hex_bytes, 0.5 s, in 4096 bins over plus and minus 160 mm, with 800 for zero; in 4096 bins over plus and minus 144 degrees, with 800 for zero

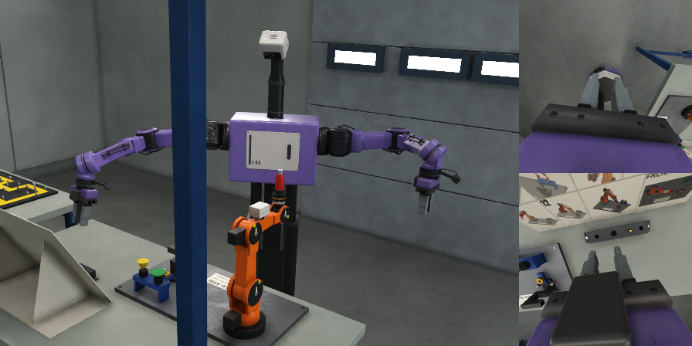R -622 720 1616, -14 97 -21, -82 0 57, 32. L 601 635 1602, -1 100 0, -65 -1 -76, 26. Base. Camera 925, 1 31 95, 100 -3 0

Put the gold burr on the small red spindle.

7EBAFDCA97CB7FA8B5A9E800800800800800800BA6800800800
